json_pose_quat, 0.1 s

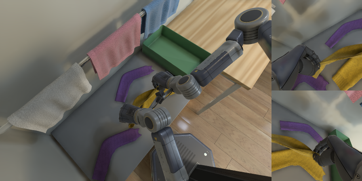R 452 -119 98, 3 0 -100, 97 -24 3, 0, tips 16 43 122, 20 59 125, 4 57 125, -12 53 122, -28 55 109. L 456 72 100, 0 0 -100, -97 -26 0, 0, tips 16 -44 121, 21 -57 125, 4 -56 124, -12 -54 121, -28 -56 109. Camera 315 171 775, 28 -28 -92, -74 -67 -3
{"right": {"position": [0.452, -0.119, 0.098], "rotation": [0.010, 0.787, 0.616, 0.010], "gripper": 0.000, "thumb": [0.016, 0.043, 0.122], "index": [0.020, 0.059, 0.125], "middle": [0.004, 0.057, 0.125], "ring": [-0.012, 0.053, 0.122], "little": [-0.028, 0.055, 0.109]}, "left": {"position": [0.456, 0.072, 0.100], "rotation": [0.001, 0.793, -0.609, 0.000], "gripper": 0.000, "thumb": [0.016, -0.044, 0.121], "index": [0.021, -0.057, 0.125], "middle": [0.004, -0.056, 0.124], "ring": [-0.012, -0.054, 0.121], "little": [-0.028, -0.056, 0.109]}}

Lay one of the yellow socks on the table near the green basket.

{"right": {"position": [0.438, -0.148, 0.096], "rotation": [0.011, 0.787, 0.616, 0.008], "thumb": [0.017, 0.053, 0.118], "index": [0.020, 0.050, 0.122], "middle": [0.005, 0.054, 0.123], "ring": [-0.012, 0.054, 0.122]}, "left": {"position": [0.443, 0.043, 0.097], "rotation": [0.002, 0.793, -0.610, 0.000], "thumb": [0.017, -0.052, 0.118], "index": [0.020, -0.049, 0.122], "middle": [0.004, -0.054, 0.123], "little": [-0.027, -0.056, 0.109]}}
